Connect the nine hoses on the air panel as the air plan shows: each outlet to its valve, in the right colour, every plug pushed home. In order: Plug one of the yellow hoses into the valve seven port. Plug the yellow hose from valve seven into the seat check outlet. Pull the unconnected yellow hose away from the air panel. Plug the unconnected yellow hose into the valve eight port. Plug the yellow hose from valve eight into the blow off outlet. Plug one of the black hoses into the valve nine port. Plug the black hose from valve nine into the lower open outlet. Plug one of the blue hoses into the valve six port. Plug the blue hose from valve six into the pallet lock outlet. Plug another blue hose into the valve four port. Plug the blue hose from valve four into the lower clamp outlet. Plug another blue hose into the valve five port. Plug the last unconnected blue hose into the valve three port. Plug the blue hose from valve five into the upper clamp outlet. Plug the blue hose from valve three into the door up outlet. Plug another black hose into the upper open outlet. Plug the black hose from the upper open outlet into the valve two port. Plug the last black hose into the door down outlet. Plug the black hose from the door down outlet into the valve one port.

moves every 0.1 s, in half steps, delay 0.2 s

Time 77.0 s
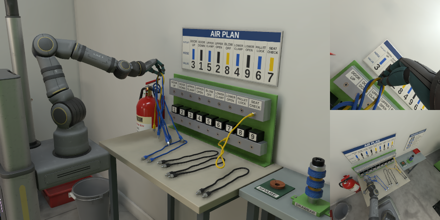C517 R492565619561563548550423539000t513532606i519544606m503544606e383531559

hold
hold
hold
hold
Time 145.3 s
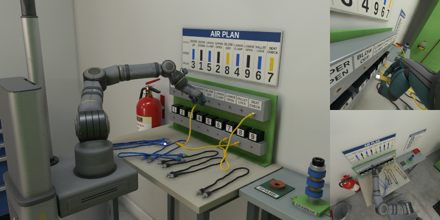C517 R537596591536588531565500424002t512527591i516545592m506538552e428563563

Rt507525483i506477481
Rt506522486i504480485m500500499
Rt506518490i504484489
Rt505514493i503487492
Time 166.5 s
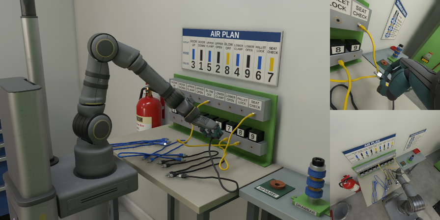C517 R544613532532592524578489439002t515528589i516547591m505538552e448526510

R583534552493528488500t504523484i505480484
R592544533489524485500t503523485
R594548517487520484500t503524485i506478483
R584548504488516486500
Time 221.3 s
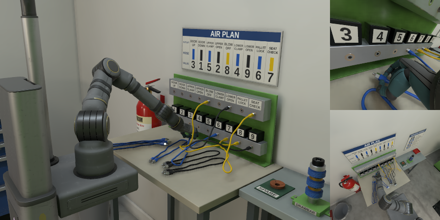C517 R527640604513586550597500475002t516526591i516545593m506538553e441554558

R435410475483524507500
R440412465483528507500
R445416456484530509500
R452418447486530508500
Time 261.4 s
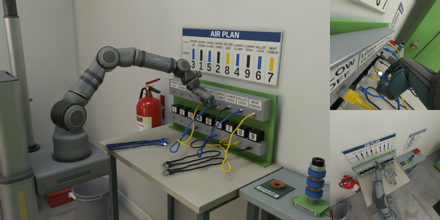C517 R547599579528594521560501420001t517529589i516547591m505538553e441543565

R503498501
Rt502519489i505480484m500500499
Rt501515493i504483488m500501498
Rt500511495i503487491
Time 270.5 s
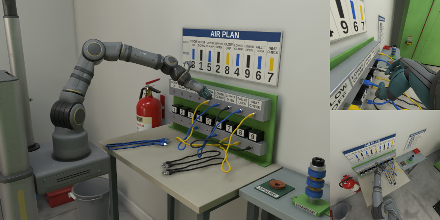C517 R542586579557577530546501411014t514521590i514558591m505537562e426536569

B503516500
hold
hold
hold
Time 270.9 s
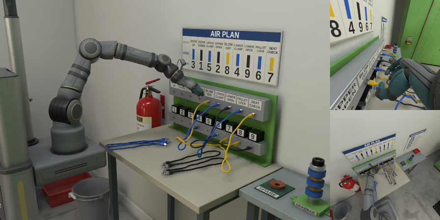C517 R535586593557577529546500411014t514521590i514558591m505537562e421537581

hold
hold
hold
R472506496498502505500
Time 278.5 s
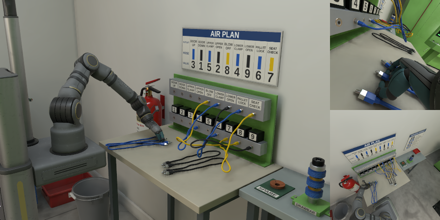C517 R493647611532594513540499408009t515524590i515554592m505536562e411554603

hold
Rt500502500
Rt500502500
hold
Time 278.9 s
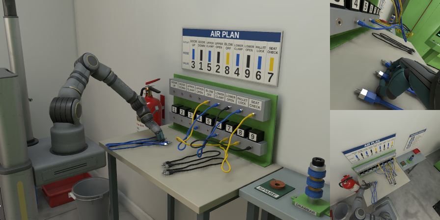C517 R493648611532594513540499408006t515527590i515556591m505536562e411554603

Rt500502500
hold
R502502499
hold
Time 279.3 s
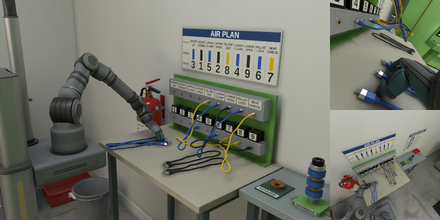C517 R493648611532594513540499408005t515529590i515556591m505536562e411554603

Rt500502500
hold
Rt499502500
Rt500501499i501496499
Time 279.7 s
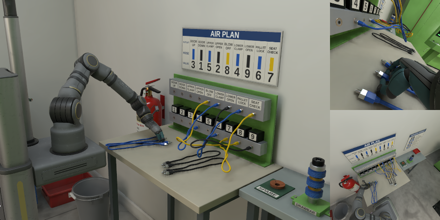C517 R493648611532594513540499408003t515530590i515556591m505536562e411554603

Rt501511493i502486493m500500498
Rt502519486i504479487m500500497
Rt503521485i505480486
Rt503518488i504483490m500500497
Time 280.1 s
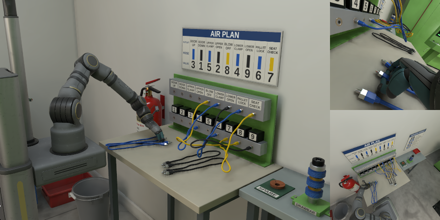C517 R493648611532594513540499408000t515532589i515552590m505536561e411554603

Rt502514492i503486493
Rm500500497
Rt501511495i502489495
Rt501508496i502491496m500500497
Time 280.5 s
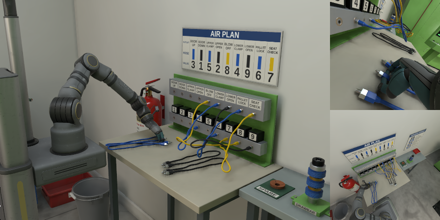C517 R493648611532594513540499408000t515533589i515552590m505536557e411554603

hold
Rt501509495
Rm500501499
R502502499501500502500
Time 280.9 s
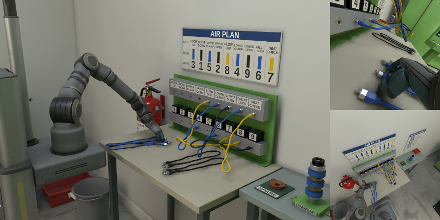C517 R493648611532594513540499408000t515532589i516552591m505536554e411554603

hold
Rt501510494i501490495m500501499
Rt502513492i502487493
Rt502515491i502485492
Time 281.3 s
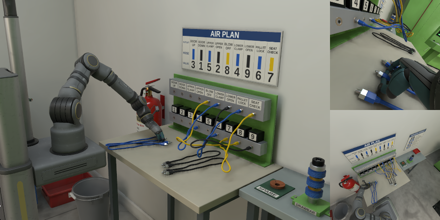C517 R493648611531594514540500408000t515532589i516552590m505537553e411554603

R502502499t502517489i503483490
Rt503519487i503482488
Rt503517489i502484490
Rt503519487i503482488
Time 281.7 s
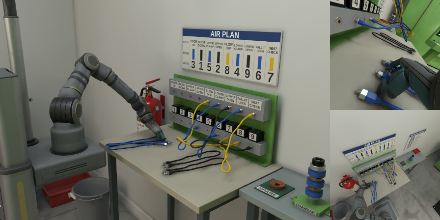C517 R493648611531594514540500408000t515532589i517551590m505538553e411554603

Rt504521485i505480487
hold
hold
Rt503521486
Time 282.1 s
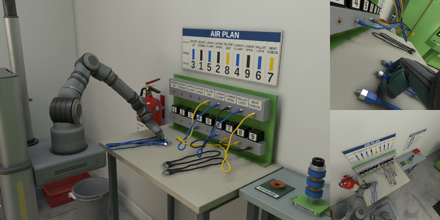C517 R493648611531594514540500408000t515533588i515551590m505538553e411554603

hold
hold
hold
hold
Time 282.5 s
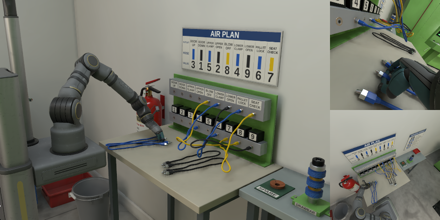C517 R493648611531594514540500408000t515533589i515551590m505538553e411554603

hold
R501496497e504494494
R501492497e503490492
R502484499t503519487i504481488
R499478498t503516490i504484490m500500499
R498470490499494498500t502512493i502488493m500501498
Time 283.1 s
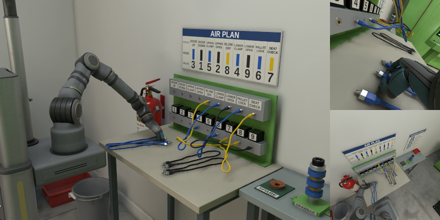C517 R493647611531594514540500408000t515533589i515551590m505538553e412553602

R494462476499488498500t502508496i502491496m500500499
R491452458499478498500
R488446444499470498500t501510495i502490495m500500501
R485444433498462496500m500500501
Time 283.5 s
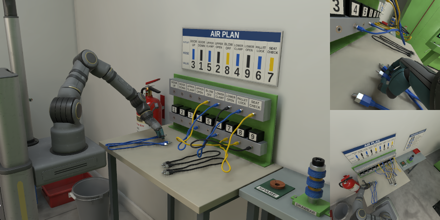C517 R493642610532594514543499410000t516532589i515552591m505539551e410549600

R485446428498460494500t501513493i502487493
R491448432500460494500t502515491i503485491
R499452442500462496500t502517488i504483489
R517454463500466494500t502519487i504481488
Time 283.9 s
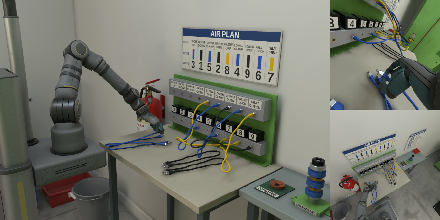C517 R490632599530593521561498421000t516532589i515552591m505538552e403538589

R537454485499468492500t502516490i504485490
R560454509498472490500t501512494i502488494m500500499
R575456525499476487500t501508496i502491496
R585460532499482487500
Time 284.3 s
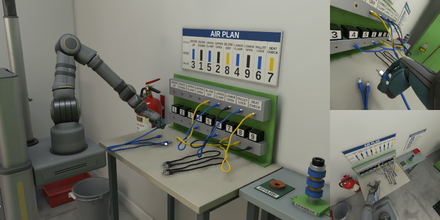C517 R492623591528592527578495437000t516532589i515551590m505538552e399532579

R587468531498490486500t501512493i503489493m500500501
R587480520498502486500t501514491i503486491
R583496511498512486500t502517490i502484490
R580514499498526486500t502519488i502483489
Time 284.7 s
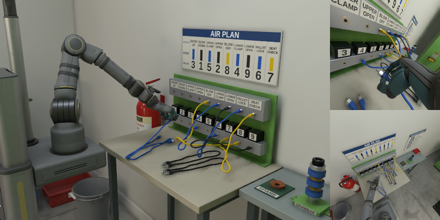C517 R506616596531590530584488447000t516532589i517551591m505538551e405533582

R579526491496534484500t503521486i505481487
R580536484494540485500t503521485i505480486e559574562
R577542481494542485500e564576549
R569542480495538487500
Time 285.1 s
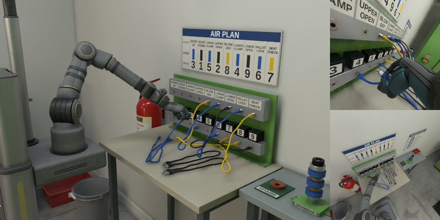C517 R521617596543587523575480437000t516533589i515551590m505538552e414542592

R559540482495532489500
R545538488497522493500
R534536494498512496500
R523530499
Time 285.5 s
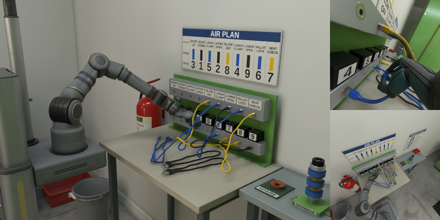C517 R535624593553584508557472423000t516533589i515551590m505538552e425555599

R514522503
R507512501t502517489i504483489
Rt501513492i503486492m500500499
Rt500509495i502490495
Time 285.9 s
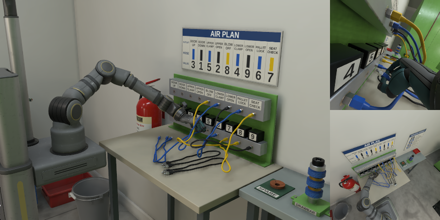C517 R540630592555584504552470420000t516533589i515551590m505538552e430562601

Rt500508496i502491496
hold
hold
hold
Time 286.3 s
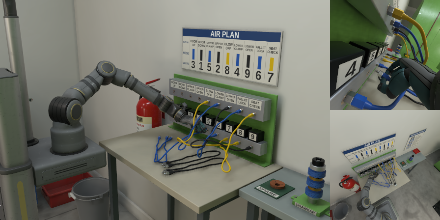C517 R540630592555584505552470420000t516532589i515551590m505538552e431563601

hold
hold
hold
hold
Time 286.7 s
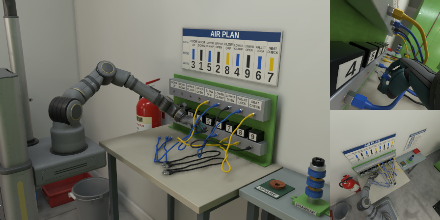C517 R540630592555583505552470420001t515532589i516551591m505538551e431563601

hold
hold
hold
hold
hold
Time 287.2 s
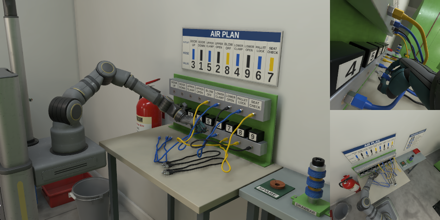C517 R540630592555583505552470420001t515532589i516551591m505538551e431563601

hold
hold
hold
hold
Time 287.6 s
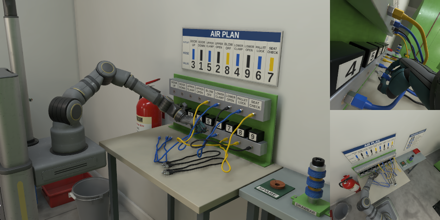C517 R540630592555583505552470420001t515532589i516551591m505538551e431563601

hold
hold
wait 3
Rt502510495m500500501
hold
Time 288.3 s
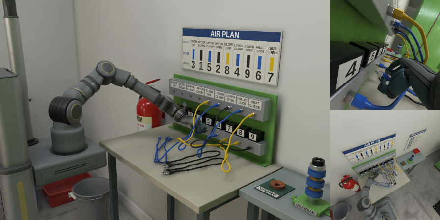C517 R540630592555583505552470420001t515531590i516551591m505538551e431563601

hold
hold
hold
hold
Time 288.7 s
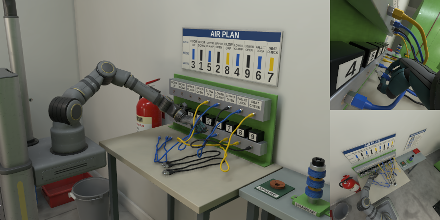C517 R540630592555583505552470420001t516531590i516551591m505538552e431563601

hold
hold
hold
hold
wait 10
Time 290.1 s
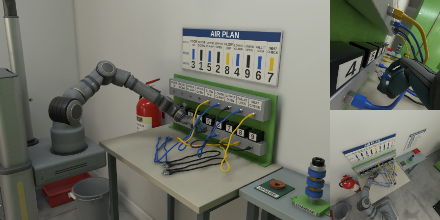C517 R540630592555583505552470420001t516532590i516551591m505538552e431563601

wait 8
R504508505493496509500
R505514511490494517500
R506512510492494516500
R504506505495498509500
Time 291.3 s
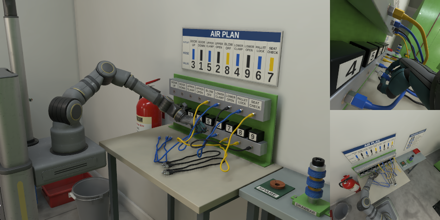C517 R540631592554584504553470421001t516532590i516551591m505538552e431563601

hold
hold
hold
hold
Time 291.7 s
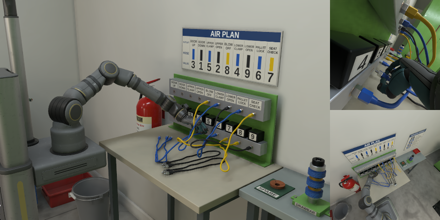C517 R540633594547588501557471423001t516532590i516551591m505538552e434562599

hold
R503500501
R506500504
R506500504
R506500504
R507500506
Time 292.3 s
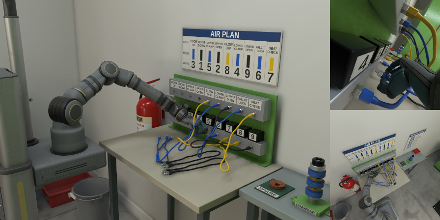C517 R541633594547588501557471423001t516532590i516551591m505538552e434563599

R509498505
R506498504503498497500
R505498502505498496500
R503498503505498496500t502511494i501490495
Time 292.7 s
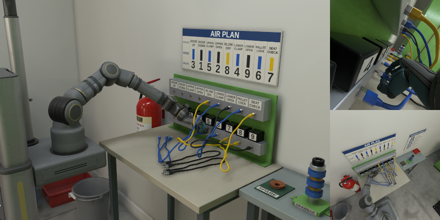C517 R542633595547588501557470423001t516532589i516551591m505538552e435563598

Rt503514492i502488493
Rt503516490i502486492
Rt503518488i502483489
Rt503519487i500481487
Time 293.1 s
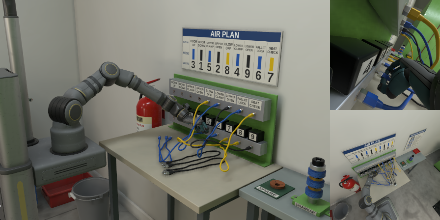C517 R542632595549587503557471423000t516532589i517551591m505538552e435563599

Rt504521484i502480485
Ri504480486
hold
Ri504480487
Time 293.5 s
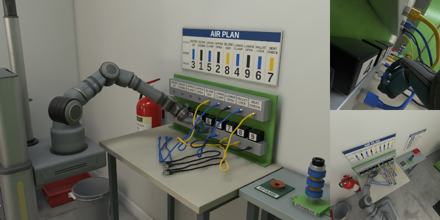C517 R542632595549587504557471423000t515533589i516551590m505538552e435563599

hold
hold
hold
R503498501505500491500
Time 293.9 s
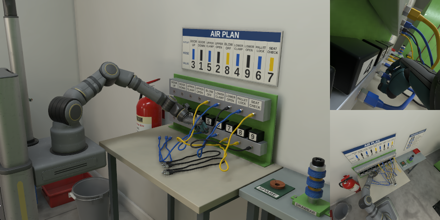C517 R542632595549587504557471423000t515533589i515551590m505538552e435563599

R503498501509500485500
R504498505513502479500
R505498507517504478500
R508498510517506478500
R509496511513506479500
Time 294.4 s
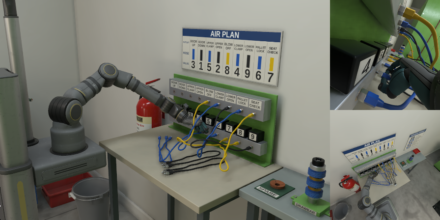C517 R543632595555583507554470421000t515533589i515551590m505538552e432565601

R509494511
hold
hold
hold
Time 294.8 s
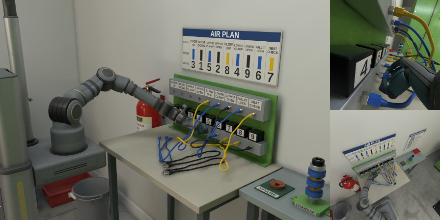C517 R543632596565575511548471417000t513533589i515551591m505538552e429571605

R508494510503502497500
R509492511503504497500
R510490513502504495500
R511490515503504497500t509521483i505480486
